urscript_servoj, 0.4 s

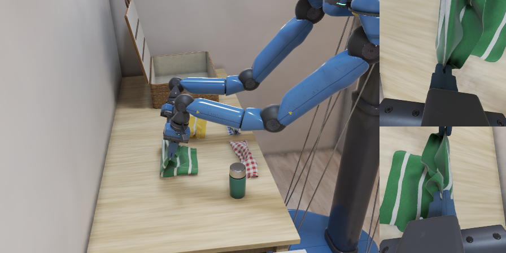R joints 9 32 61 45 -85 -119, 671 -148 121, 23 68 -69, 88 16 45, 3. L joints -22 37 65 -7 -85 -69, 672 5 124, 30 0 -95, -95 1 -30, 3. Torso joints 716. Base. Camera 656 1140 926, -5 -86 -52, -99 9 -6
servoj([0.1543, 0.5662, 1.0664, 0.7914, -1.4862, -2.0845]) # right
rq_move(247) # right
servoj([-0.3833, 0.6402, 1.1282, -0.1161, -1.4814, -1.1988]) # left
rq_move(248) # left
set_torso([0.716])
set_base([0.000, 0.000, 0.0000])

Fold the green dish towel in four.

servoj([0.0925, 0.5104, 1.2306, 0.5703, -1.5681, -2.1064]) # right
rq_move(255) # right
servoj([-0.3896, 0.6263, 1.1391, -0.0860, -1.5604, -1.1945]) # left
rq_move(240) # left
set_base([0.000, 0.000, -0.0001])
